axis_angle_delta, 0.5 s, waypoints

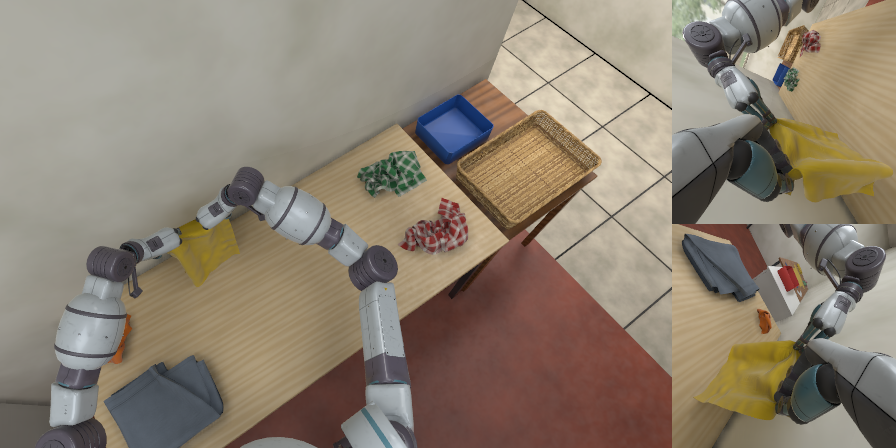R 918 -150 316, 51 0 -86, -1 100 0, 0, tips 20 48 154, 30 61 154, 11 62 155. L 921 12 319, 52 0 -86, 0 100 0, 0, tips 21 -46 154, 30 -65 155, 9 -65 156. Base. Camera 175 -168 1500, 38 -22 -90, -56 -83 -4

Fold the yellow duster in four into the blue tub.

right position: -2.8 -0.1 -4.5; rotation: 0.04 -1.00 0.00 9.3; thumb: 0.5 3.8 -1.8; index: -0.1 -2.2 -1.1; middle: -0.3 -1.3 -0.7
left position: -2.8 0.1 -4.6; rotation: -0.01 -1.00 0.01 8.7; thumb: 0.5 -4.1 -1.9; index: -0.2 2.4 -1.2; middle: -0.2 1.6 -0.9
base: 0.0 0.0 0.0
